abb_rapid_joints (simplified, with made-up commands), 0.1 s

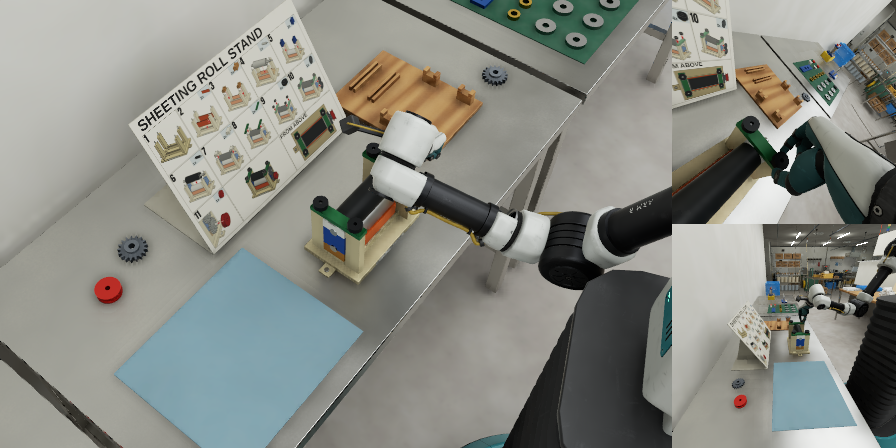R joints 20 6 89 -31 -105 80, 449 -376 149, 1 1 -100, -2 -100 -1, 12, tips 15 28 124, 15 66 125, 7 45 63, -10 43 56, -22 42 51. Torso joints 451. Base. Camera 299 501 1233, 18 -54 -82, -95 -31 0
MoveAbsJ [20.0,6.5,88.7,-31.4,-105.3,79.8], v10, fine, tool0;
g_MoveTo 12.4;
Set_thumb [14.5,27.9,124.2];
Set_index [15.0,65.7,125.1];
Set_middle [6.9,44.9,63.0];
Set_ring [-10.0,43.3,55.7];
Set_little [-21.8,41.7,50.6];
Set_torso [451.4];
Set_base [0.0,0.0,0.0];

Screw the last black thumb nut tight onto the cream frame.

MoveAbsJ [18.1,6.8,91.5,-30.9,-102.7,74.5], v150, fine, tool0;
g_MoveTo 15.9;
Set_thumb [14.7,25.5,124.2];
Set_index [15.3,69.2,125.2];
Set_middle [6.9,45.0,63.0];
Set_ring [-10.4,42.9,55.8];
Set_little [-21.3,41.5,50.7];
Set_base [0.1,0.0,0.0];
